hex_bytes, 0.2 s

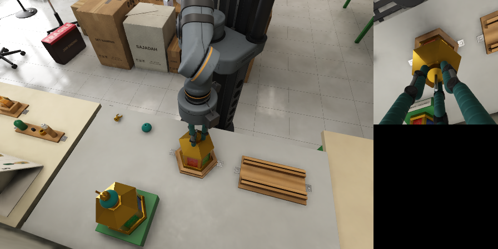R 19 558 329, 0 100 -2, 100 0 9, 30. Base. Camera 718, -2 83 56, 100 2 0

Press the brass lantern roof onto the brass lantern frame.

80A7F9847800800800FF2800800800
